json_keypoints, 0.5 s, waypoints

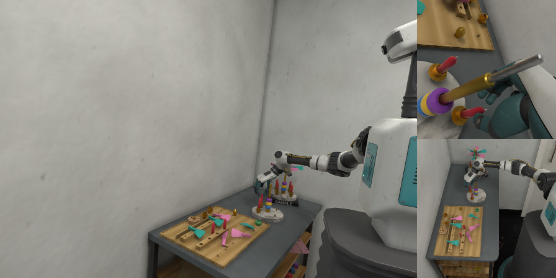R 400 -645 103, 10 -11 -99, 87 50 3, 20, tips 15 29 124, 24 65 125, 6 64 126, -10 40 65, -22 40 59. Base. Camera 256 725 545, 34 -93 -12, -93 -35 9
{"arm": {"points": [388.4, -631.2, 221.8, 382.7, -654.7, 102.5, 417.7, -634.7, 103.7], "thumb": [15.2, 29.1, 124.3], "index": [23.6, 64.7, 125.0], "middle": [5.9, 64.2, 125.6], "ring": [-9.8, 40.1, 64.8], "little": [-21.9, 39.6, 59.2]}, "base": [0.0, 0.0, 0.000]}

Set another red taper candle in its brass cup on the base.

{"arm": {"points": [461.7, -570.4, 265.5, 449.4, -584.8, 145.2, 485.6, -564.2, 146.2], "thumb": [15.3, 28.1, 124.3], "index": [23.7, 64.6, 124.9], "middle": [5.9, 65.2, 125.6], "ring": [-9.8, 40.1, 66.1], "little": [-21.7, 39.6, 59.6]}, "base": [0.3, 0.0, 0.000]}
